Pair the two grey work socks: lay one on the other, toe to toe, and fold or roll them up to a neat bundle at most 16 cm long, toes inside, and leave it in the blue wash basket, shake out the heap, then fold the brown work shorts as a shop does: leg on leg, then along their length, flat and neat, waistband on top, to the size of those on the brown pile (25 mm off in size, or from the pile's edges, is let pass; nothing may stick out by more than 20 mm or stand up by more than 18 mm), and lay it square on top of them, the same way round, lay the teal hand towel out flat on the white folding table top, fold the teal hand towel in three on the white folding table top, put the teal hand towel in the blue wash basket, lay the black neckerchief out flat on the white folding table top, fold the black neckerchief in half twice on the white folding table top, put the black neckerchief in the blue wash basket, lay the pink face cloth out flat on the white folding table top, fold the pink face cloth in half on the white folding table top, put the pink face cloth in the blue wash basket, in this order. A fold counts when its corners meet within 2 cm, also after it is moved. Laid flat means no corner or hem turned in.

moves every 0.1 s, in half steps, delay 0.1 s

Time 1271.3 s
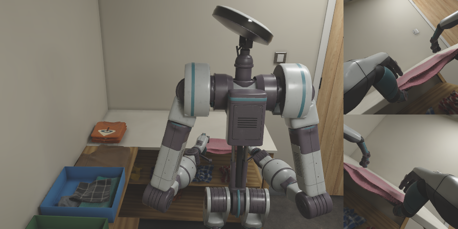C524 R605751684484564575487423563055t521518653i530596655m506592654e646726518 L552751688527565572478576439051t521481653i530410655m506410655e480724531

R500494496t500504500i500494500m500495500 L498492496t500495500i500507500m500506500
R500496496t500505500i500494500m500495500 L498496496t500495500i500507500m500506500
R500496496t500505500i500494500m500495500 L500498496t500495500i500507500m500506500
R500498496t500505500i500494500m500495500 L500498496t500495500i500507500m500506500
R500500496t500505500i500493500m500495500 L498498496t500494500i500507500m500506500
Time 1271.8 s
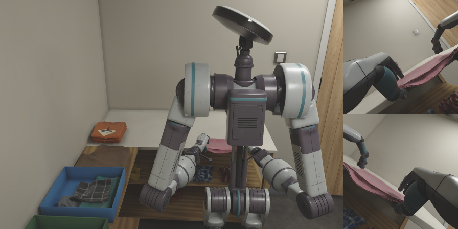C524 R605750683484564575487423563040t522525654i530586655m506584655e647725517 L552750687526564572478576439033t522474654i530421655m506419655e478724531

R500500496t500505500i500493500m500495500 L498500496t500494500i500507500m500506500
R500500496t500506500i500493500m500495500 L498500496t500494500i500507500m500506500
R500500496t500506500i500493500m500495500 L498500496t500494499i500507499m500506499
R502500496t500506500i500493500m500495500 L498500496t500494499i500508499m500506499
R502500496t500506500i500493500m500495500 L498502496t500494500i500507500m500506500
